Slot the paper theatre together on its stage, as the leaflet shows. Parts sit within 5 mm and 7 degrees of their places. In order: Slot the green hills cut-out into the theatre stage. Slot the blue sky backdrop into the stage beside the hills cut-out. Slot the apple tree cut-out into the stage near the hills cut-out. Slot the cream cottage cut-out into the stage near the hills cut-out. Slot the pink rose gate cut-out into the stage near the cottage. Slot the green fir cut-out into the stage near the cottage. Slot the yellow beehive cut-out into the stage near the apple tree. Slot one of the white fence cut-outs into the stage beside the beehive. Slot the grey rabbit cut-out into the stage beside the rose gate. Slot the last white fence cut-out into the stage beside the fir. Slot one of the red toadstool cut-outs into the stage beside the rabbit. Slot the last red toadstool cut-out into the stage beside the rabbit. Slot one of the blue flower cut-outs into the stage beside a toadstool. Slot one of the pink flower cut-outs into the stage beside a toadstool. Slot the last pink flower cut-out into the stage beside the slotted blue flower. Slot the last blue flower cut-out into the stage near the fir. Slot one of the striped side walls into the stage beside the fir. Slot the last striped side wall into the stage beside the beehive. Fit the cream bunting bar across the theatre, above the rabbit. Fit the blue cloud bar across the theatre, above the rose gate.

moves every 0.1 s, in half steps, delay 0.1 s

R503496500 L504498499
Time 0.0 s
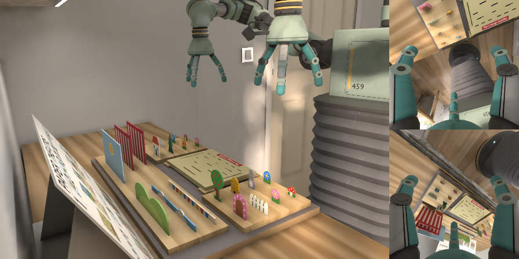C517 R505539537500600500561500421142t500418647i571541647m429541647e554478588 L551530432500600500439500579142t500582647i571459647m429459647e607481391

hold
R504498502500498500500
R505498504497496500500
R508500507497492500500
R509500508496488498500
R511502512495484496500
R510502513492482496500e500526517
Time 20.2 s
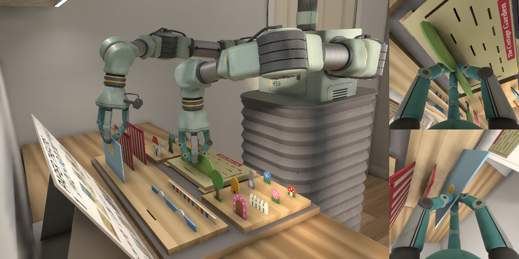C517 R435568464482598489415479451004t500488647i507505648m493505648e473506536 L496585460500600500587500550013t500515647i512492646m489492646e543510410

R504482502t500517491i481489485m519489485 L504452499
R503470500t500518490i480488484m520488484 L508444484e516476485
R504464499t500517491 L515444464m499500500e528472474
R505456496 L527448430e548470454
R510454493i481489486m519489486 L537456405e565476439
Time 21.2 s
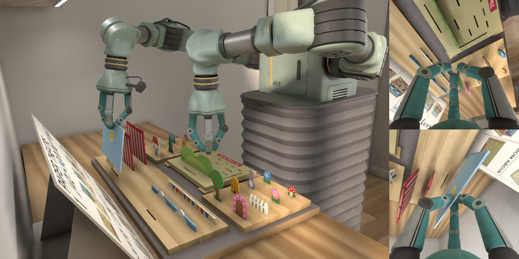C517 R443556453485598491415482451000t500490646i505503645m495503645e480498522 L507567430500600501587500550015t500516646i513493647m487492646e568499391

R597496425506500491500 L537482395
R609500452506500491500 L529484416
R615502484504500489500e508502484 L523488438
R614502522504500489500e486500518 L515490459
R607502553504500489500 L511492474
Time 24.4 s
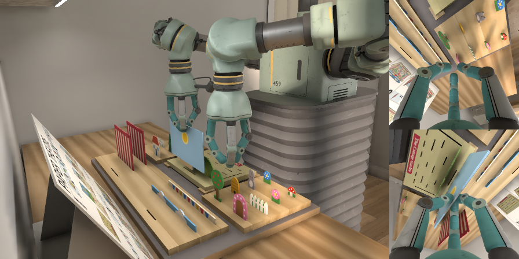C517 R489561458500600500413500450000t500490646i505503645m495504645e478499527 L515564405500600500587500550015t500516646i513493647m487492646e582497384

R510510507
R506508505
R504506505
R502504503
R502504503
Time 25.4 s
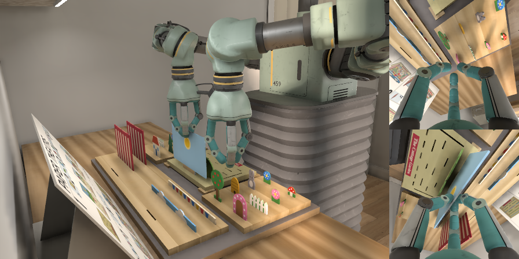C517 R490565458500600500413500450000t500490646i505503645m495504645e477501527 L515564405500600500587500550015t500516646i513493647m487492646e582497384

R502512503
R502512503
hold
hold
hold
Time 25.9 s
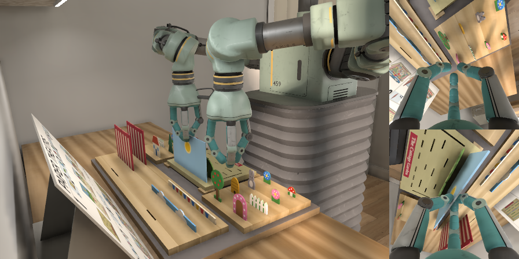C517 R490568458500600500413500450002t500488646i506504646m494504646e477503527 L515564405500600500587500550015t500516646i513493647m487492646e582497384

Rt500512493i485491490m515491490
Rt500504498i495497497m505497497
R500496503t500499500i501500500m499500500
Rt500498500i502501500m498501500
Rt500497500i503501500m497501500
R500496503t500497499i503502499m497502499
R500488503
R501478502t500499500i503502500m497502500 L501496504
R501466502i503502501m497502501 L497496512
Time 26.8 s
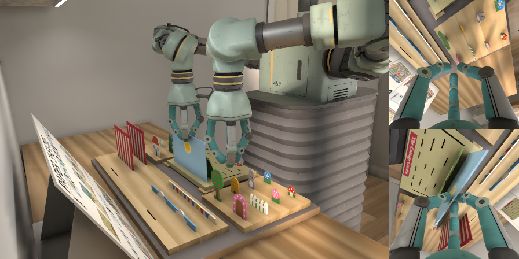C517 R490566458500600500413500450010t500485646i510506645m490506645e477502527 L515564405500600500587499550015t500516646i513493647m487492646e582497384

R499458508i503501501m497501501 L491496522
R486456528 L483500535
R468460551e487484547 L477508542
R450476577i501501501 L473524550
R439492595m499501501 L474538549
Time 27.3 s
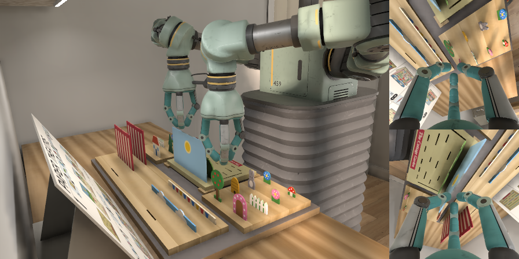C517 R485558466500600500413500450014t500485646i513507646m488507646e475497536 L510566412500600500587499550015t500516646i513493647m487492646e575498387

R432504606 L483546535
R432508606 L492546516
R433512605 L500538503
R434514602 L503526500
R434516599 L504512499
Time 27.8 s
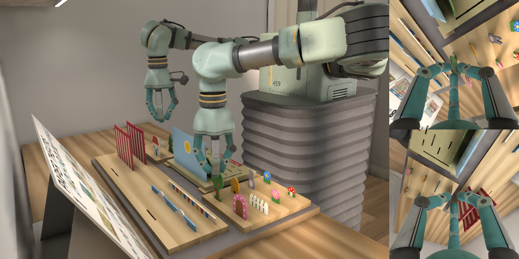C517 R468560490500600499413500450015t500485646i513508647m487508647e471498561 L508576417501600500587499550015t500516646i513493647m487492646e571504388

R438516594 L503502500
R449514578
R463510560
R475506541
R483502528501500502500
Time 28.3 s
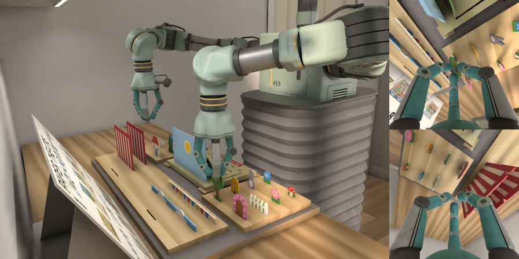C517 R456564507500600499413500450015t500485646i513508647m487508647e472500576 L508577417500600500587500550015t500516646i513493647m487492646e571504388

R492500513
L503498500
R501498502
hold
R503498500
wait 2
R505498496 L504498499
hold
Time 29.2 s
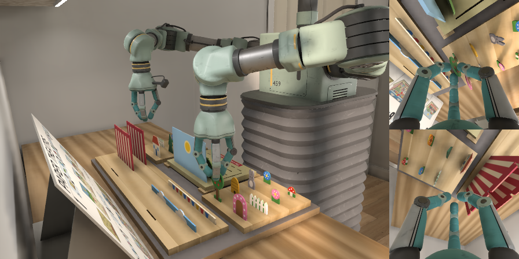C517 R455564509500600500413500450015t500485646i513508647m487508647e472501577 L508577417500600500587500550015t500516646i513493647m487492646e571504388

L503498498
R503496500
hold
hold
L504500502t500495500i496502500m503502500
hold
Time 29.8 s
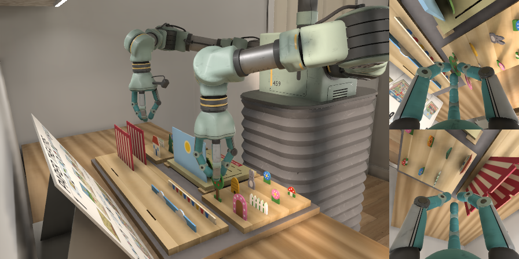C517 R455564508500600500413500450015t500485646i513508647m487508647e472501577 L508577416500600500587500550015t500516646i513493647m487492646e571505388

Lt500495500i495503500m503502500
Lt500495500i495503500m503502500
Lt500501500i499501500m503502500
Lt500501499m504503500
L501490502t500501499m504503500
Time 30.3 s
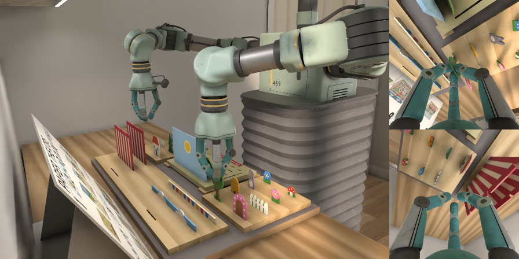C517 R455564508500600500413500450015t500485646i513508647m487508647e472501577 L508577416500600500587500550006t500511647i509494648m490494647e571505388

L501480502m504503500
L501464502i498502499m501501499
L504454505t500492496i490506494m508505494
L510446517t500486493i482510489m515509489
L516446535t500483490i480512485m519512485
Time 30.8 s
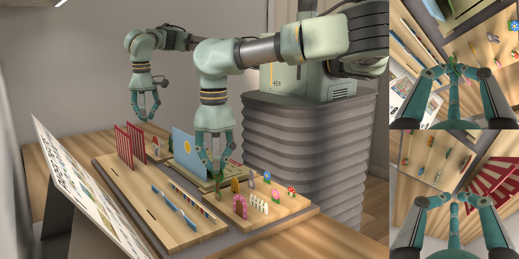C517 R455564508500600500413500450015t500485646i513508647m487508647e472501577 L508571417500600500587500550002t500511646i507496646m494496646e572500388

L525452566t500484491i480512485
L528460594m519511486
L524472612
L513480618
L492492616
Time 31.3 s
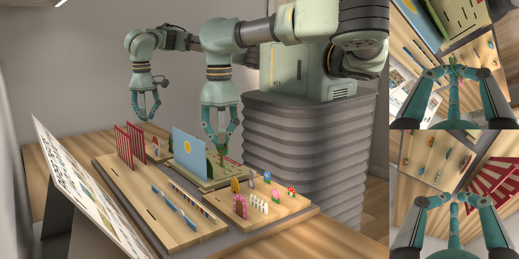C517 R455564508500600500413500450015t500485646i513508647m487508647e472501577 L513562436500600500587500550000t500510645i506496645m495497645e566494393

L469502613
L450510607
L442514603
L443516597
L449516588
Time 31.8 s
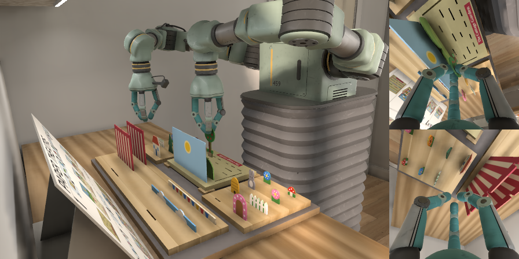C517 R455564509500600500413500450015t500485646i513508647m487508647e472501577 L503563462501600500587499550000t500510645i506496645m495497645e546496411

L461518569
L475520546e466528538
L490520523
L499518508
hold
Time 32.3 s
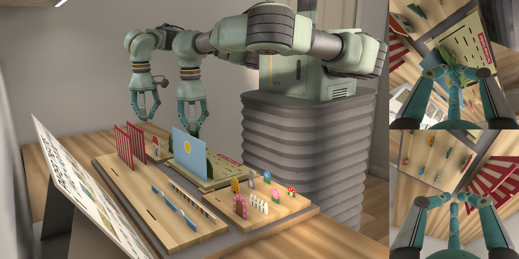C517 R455564509500600500413500450015t500485646i513508647m487508647e472500577 L495568475501600500587499550000t500510645i506496645m495497645e538500420

L503502498
hold
hold
hold
hold
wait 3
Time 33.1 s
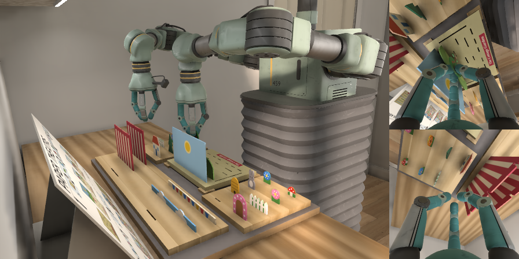C517 R455564509500600500413500450015t500485646i513508647m487508647e472500577 L495569474500600500587500550000t500510645i506496645m495497645e538501420

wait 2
L504506499
L506516501
L506518501
L503512500
L502508499
L503508498
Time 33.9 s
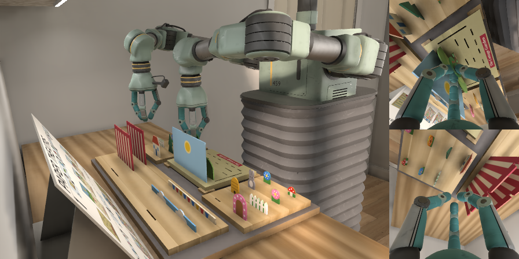C517 R455564509500600500413500450015t500485646i513508647m487508647e472500577 L495573475500600500587500550000t500510645i506496645m495497645e538503419

L503510498
L503510500
L503512500
L503512500
hold
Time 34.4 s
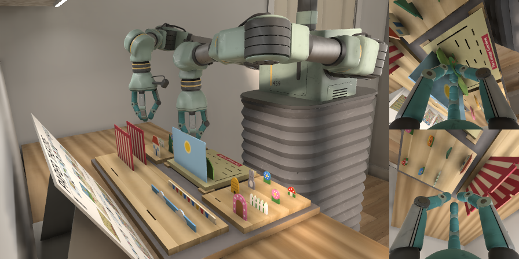C517 R455564509500600500413500450015t500485646i513508647m487508647e472500577 L495576474500600500587500550000t500510645i506496645m495497645e538505419

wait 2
Lt500489494i485509490m515509490
L502496499t500496498i495503497m505503497
Lt500501500i501500500m499500500
Lt500502500i502499500m498499500
L502496499t500503500i503499500m497499500
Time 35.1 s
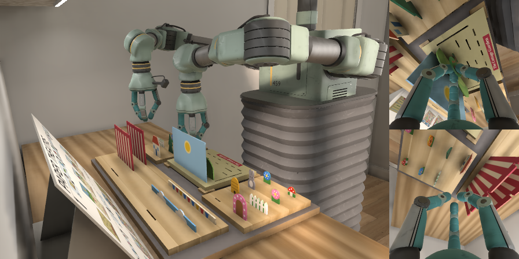C517 R455564509500600500413500450015t500485646i513508647m487508647e472500577 L495577474500600500587500550004t500513646i507495646m493496646e537505419

Li502499500m498499500
L502488499m498499500
L503478498i503498500m497498500
R507498492 L503466498i504498500m496498500
R511498484 L505458494
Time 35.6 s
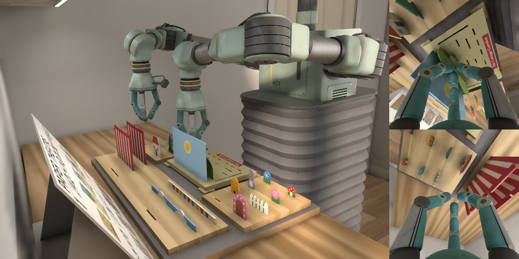C517 R455564508500600500413500450015t500485646i513508647m487508647e472500577 L495573474500600500587500550010t500514646i511494646m489494646e538503419

R517500472 L515456476t500501501m497499501
R521504464 L525458454i501499501
R529514451 L541468425
R534524442 L550476403
R532536446 L560486393
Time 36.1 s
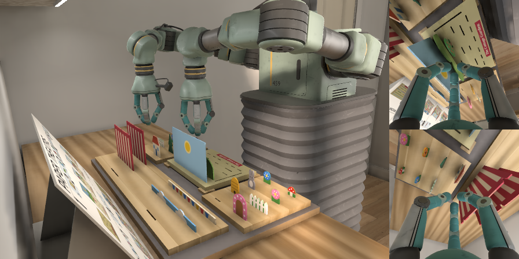C517 R461568498500600500413500450015t500485646i513508647m487508647e471502568 L502565459500600500587500550015t500515647i513492647m487493646e547497409

R525542459 L562492392
R514544479 L560502393
R506540495e494534489 L557508393
R504530502e495532494 L548512390
R502520503e497522500 L537516385
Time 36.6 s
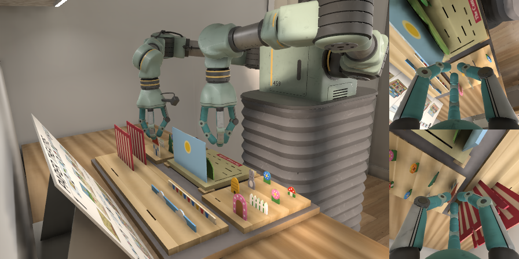C517 R463577494500600500413500450015t500485646i513508647m487508647e470509564 L514566436500600501587500550015t500515647i513492647m487493646e569497391

R503510500 L524516382
L518518380
L510520380
L507526385498500501500
L505532406
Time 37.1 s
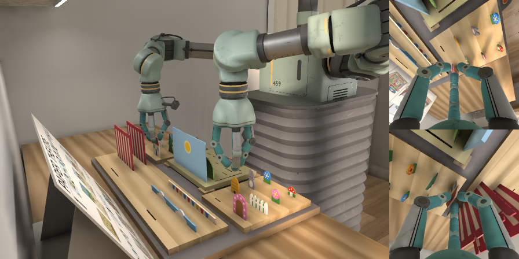C517 R463579494500600500413500450015t500485646i513508647m487508647e469510563 L518571407500600501587500550015t500515647i513492647m487493646e584501383

L504536432
L503540463
L502542486
L502534499
L501524502
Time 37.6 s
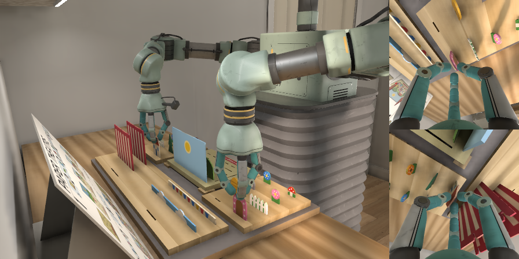C517 R463579494500600500413500450015t500485646i513508647m487508647e469510564 L519581398500600500587500550015t500515647i513492647m487493646e586507381

hold
hold
L502498503
hold
L501498502
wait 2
R501498504
hold
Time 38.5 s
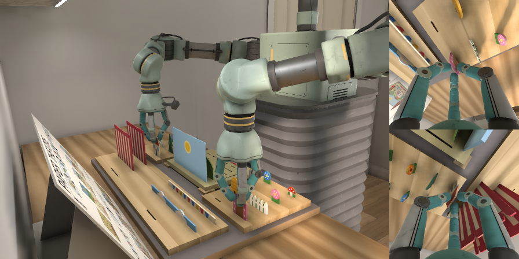C517 R463579494500600500413500450015t500485646i513508647m487508647e469510564 L519583398500600500587500550015t500515647i513492647m487493646e586508381

hold
hold
R502498503t500504500i496497500m504497500
R501500504i495497500m505497500
Rt500504500
R502500503t500505500i495497499m505497499
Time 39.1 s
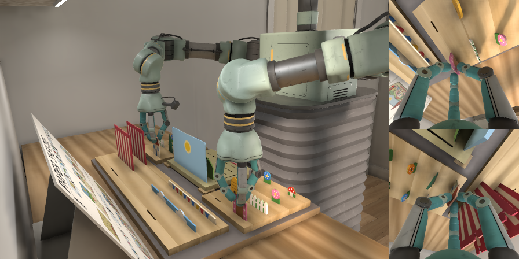C517 R463579494500600500413500450008t500488646i510506647m490506647e469510564 L519583398500600500587500550015t500515647i513492647m487493646e586508381

Rt500499500i495497499m505497499
R502496503t500499500i495497500m501499500
R501490502t500505498i495496497m505496497
R501480502t500513494i488492491m513492491
R501466502t500518490i481489484m520488484
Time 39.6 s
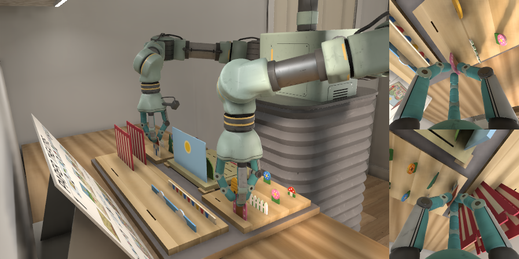C517 R463578495500600500413500450002t500489647i506504647m493504647e470509564 L519583398500600500587500550015t500515647i513492647m487493646e586508381

R504454502t500518490i480488484m521488484
R514438499i481488485m520488485
R529428498
R557428493
R580436487
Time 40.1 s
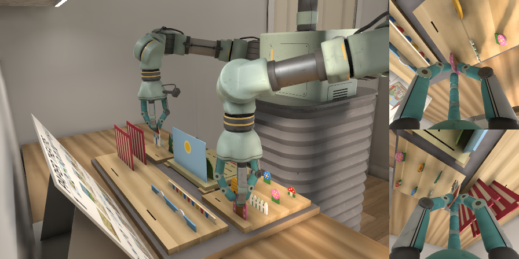C517 R466566494500600500413500450000t500491646i505504646m494504646e471501565 L519583398500600500587500550015t500515647i513492647m487493646e586507381

R600454480
R609468476
R612486466
R608498457
R600512443
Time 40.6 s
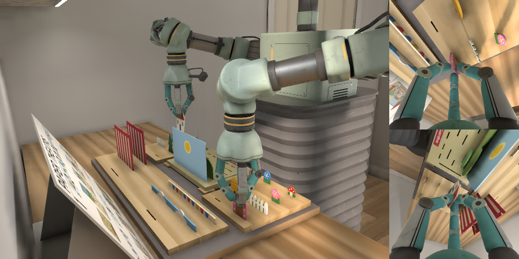C517 R490558488499600500413499450000t500491646i505504646m494504646e472496554 L519583398500600500587500550015t500515647i513492647m487493646e586508381

R585522429
R564528412
R542530402e520530393
R522528402e524530402
R507528410
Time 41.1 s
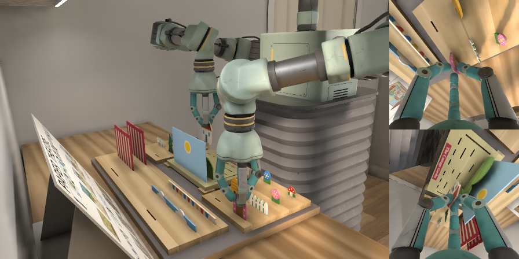C517 R506564468500600501413500450000t500491646i505504646m494504646e477501529 L519583397500600500587500550015t500515647i513492647m487493646e586507381

R499526431
R497524455
R497520480
R499518496
R500510503
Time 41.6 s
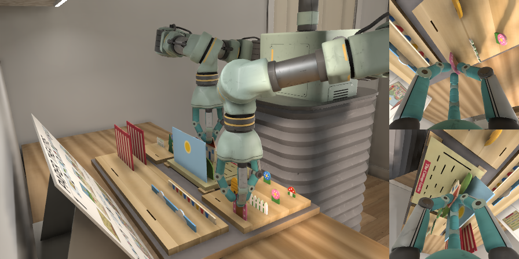C517 R506570455500600500413500450000t500491646i505504646m494504646e480505520 L519583397500600500587500550015t500515647i513492647m487493646e586508381

hold
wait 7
R500498503
hold
hold
hold
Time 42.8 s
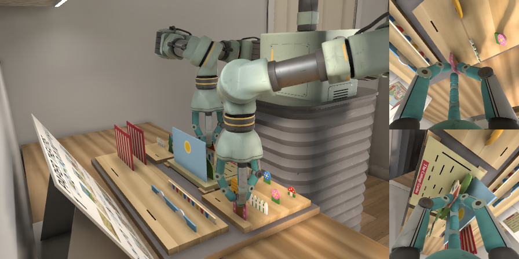C517 R506571455500600500413500450000t500491646i505504646m494504646e480506520 L519583397500600500587500550015t500515647i513492647m487493646e586508381

R504506505
R506514505500498500500
R505516506
R502512503
R501510504
R501508504
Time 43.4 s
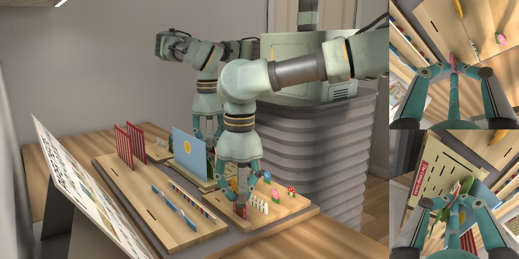C517 R506574456500600500414500449000t500491646i505504646m494504646e479508520 L519583397500600500587500550015t500515647i513492647m487493646e586508381

R500508503
R498510501
R498512501
R500512503
R500508503
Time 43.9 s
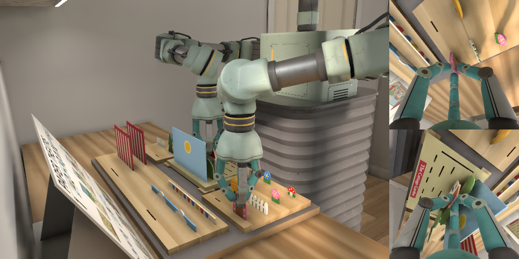C517 R506577455500600500414500449000t500491646i505504646m494504646e479510520 L519583397500600500587500550015t500515647i513492647m487493646e586508381

hold
hold
hold
Rt500509496i490494494m510494494 L502498506t500494500i495503500m504502500
R501496502t500501500i499500500m501500500 L500500507
Rt500499500i501501500m499501500 L500500507t500494500i495503500m504502500
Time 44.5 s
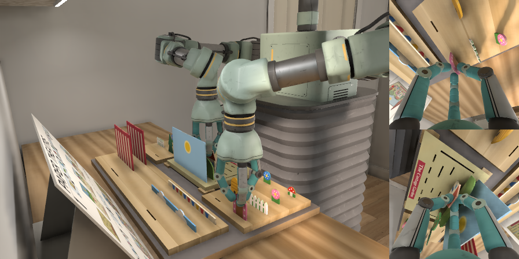C517 R506578455500600500414500449000t500490646i505504646m494504646e479510520 L519583398500600500587500550010t500513647i511493647m488493647e586508381

R500496503t500497499i502501499m498501499 Lt500498500i495503500m505502500
Rt500496499i503501499m497501499 L501498504t500500499i495504499m500500499
R498496501i503501500 Lt500496498i497503498m503502498
R498488501t500498500i503501500m497501500 L501490504t500492496i494505495m505504496
R500478503i504502501m497501501 L502478503t500491496m506504496
